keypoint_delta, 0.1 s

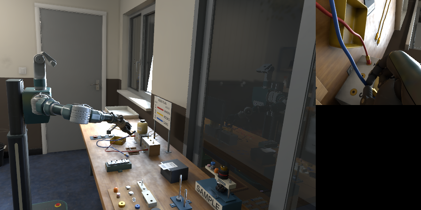R -164 565 1580, 70 68 22, -39 11 92, 0, tips 18 37 107, 19 53 108, 7 45 63, -10 43 56, -22 42 51. Base. Camera 653, 1 20 98, 100 -5 0

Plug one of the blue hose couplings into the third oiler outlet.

R501501501499501499499501499t501509495i502491495m500500501r500500500l500500500 B500500500
